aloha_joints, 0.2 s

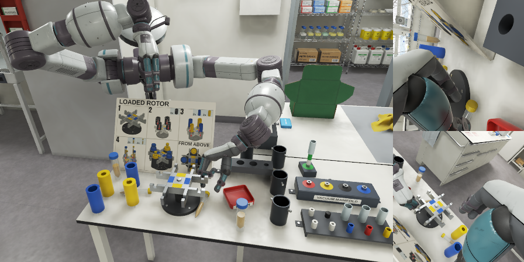R joints 155 31 -77 116 -93 101 -96, 601 23 373, 0 0 -100, 100 0 0, 119, tips 21 -14 152, 30 130 154, 6 130 155. L joints -44 130 71 85 147 -54 -128, 846 182 50, 52 -37 -77, 59 81 1, 19, tips 21 -31 154, 23 -85 154, 9 -55 93. Torso joints 279. Base. Camera 1573 17 698, -86 14 -50, 18 98 -3
[-0.765, 2.266, 1.242, 1.488, 2.572, -0.943, -2.240, 0.16, 0.021, -0.031, 0.154, 0.023, -0.085, 0.154, 0.009, -0.055, 0.093, 2.704, 0.535, -1.338, 2.022, -1.615, 1.768, -1.673, 1.00, 0.021, -0.014, 0.152, 0.030, 0.130, 0.154, 0.006, 0.130, 0.155, 0.279, 0.000, 0.000, 0.000]

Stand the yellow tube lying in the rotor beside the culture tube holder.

[-0.781, 2.272, 1.252, 1.474, 2.579, -0.956, -2.271, 0.16, 0.022, -0.031, 0.153, 0.023, -0.085, 0.154, 0.008, -0.055, 0.093, 2.704, 0.535, -1.338, 2.023, -1.615, 1.768, -1.673, 1.00, 0.021, -0.014, 0.152, 0.030, 0.130, 0.154, 0.006, 0.130, 0.155, 0.279, 0.000, 0.000, 0.000]
